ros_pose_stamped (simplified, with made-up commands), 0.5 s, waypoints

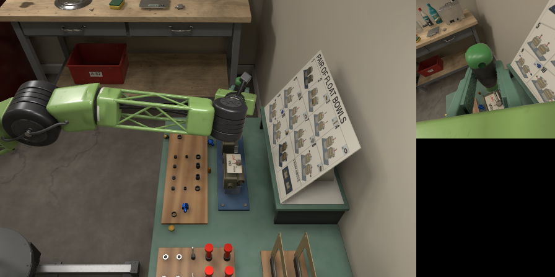R 1214 10 1195, 39 85 -36, 91 -42 0, 33. Base. Camera 955 -761 1866, 13 65 -75, 98 -19 1
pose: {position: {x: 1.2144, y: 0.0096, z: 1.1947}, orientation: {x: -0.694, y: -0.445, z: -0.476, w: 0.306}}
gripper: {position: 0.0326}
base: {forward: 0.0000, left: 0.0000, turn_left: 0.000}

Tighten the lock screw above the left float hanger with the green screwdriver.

pose: {position: {x: 1.2143, y: 0.0091, z: 1.1966}, orientation: {x: -0.694, y: -0.445, z: -0.476, w: 0.306}}
gripper: {position: 0.0000}
base: {forward: 0.0001, left: 0.0000, turn_left: 0.000}
